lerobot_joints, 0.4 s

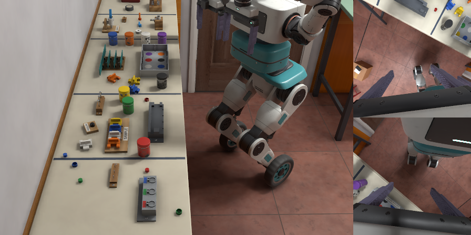R joints 119 36 -81 123 -55 98 -88, 284 -110 170, 0 0 -100, 0 100 0, 128. L joints 149 35 -118 93 136 -98 49, 397 190 264, 0 0 -100, 0 -100 0, 128. Torso joints 220. Base. Camera 1461 1203 1008, -48 -63 -61, -80 59 2
{"right_j1.pos": 119.2, "right_j2.pos": 35.6, "right_j3.pos": -80.6, "right_j4.pos": 123.1, "right_j5.pos": -55.3, "right_j6.pos": 97.9, "right_j7.pos": -88.0, "right_grip.pos": 100, "left_j1.pos": 148.7, "left_j2.pos": 35.1, "left_j3.pos": -118.3, "left_j4.pos": 93.2, "left_j5.pos": 135.7, "left_j6.pos": -98.4, "left_j7.pos": 49.5, "left_grip.pos": 100, "t1.pos": 219.9, "forward.pos": 0.0, "left.pos": 0.0, "turn_left.pos": 0.0}

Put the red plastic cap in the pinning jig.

{"right_j1.pos": 119.2, "right_j2.pos": 35.4, "right_j3.pos": -80.6, "right_j4.pos": 122.9, "right_j5.pos": -55.4, "right_j6.pos": 97.9, "right_j7.pos": -87.9, "right_grip.pos": 100, "left_j1.pos": 148.8, "left_j2.pos": 35.4, "left_j3.pos": -118.4, "left_j4.pos": 93.5, "left_j5.pos": 135.7, "left_j6.pos": -98.4, "left_j7.pos": 49.5, "left_grip.pos": 100, "t1.pos": 219.9, "forward.pos": 11.7, "left.pos": 0.9, "turn_left.pos": 8.9}
